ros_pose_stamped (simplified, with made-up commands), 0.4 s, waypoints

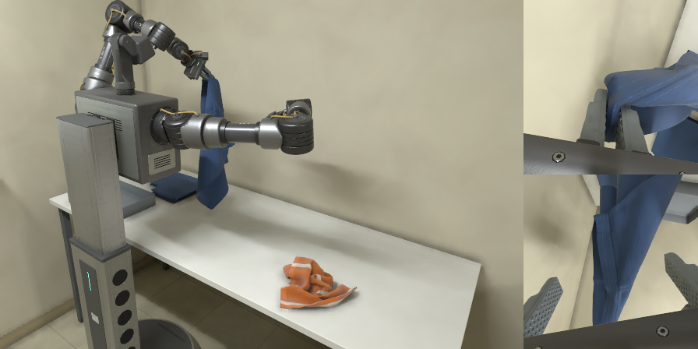R 471 -287 469, 17 89 -43, -91 -3 -42, 109. L 475 -2 644, 79 -9 -60, -61 -1 -80, 11. Base. Camera -748 -1157 850, 76 54 -36, 59 -81 4
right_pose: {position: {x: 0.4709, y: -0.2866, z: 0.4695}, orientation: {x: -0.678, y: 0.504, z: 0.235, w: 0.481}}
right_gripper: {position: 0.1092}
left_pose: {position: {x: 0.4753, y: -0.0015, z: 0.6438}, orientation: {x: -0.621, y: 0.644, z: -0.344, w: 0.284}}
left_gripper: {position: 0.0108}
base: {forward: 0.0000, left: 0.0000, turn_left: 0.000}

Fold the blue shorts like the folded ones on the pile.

right_pose: {position: {x: 0.4758, y: -0.2821, z: 0.4515}, orientation: {x: -0.671, y: 0.506, z: 0.261, w: 0.475}}
right_gripper: {position: 0.1022}
left_pose: {position: {x: 0.4750, y: -0.0006, z: 0.6445}, orientation: {x: -0.589, y: 0.673, z: -0.359, w: 0.267}}
left_gripper: {position: 0.0057}
base: {forward: -0.0001, left: 0.0000, turn_left: 0.000}
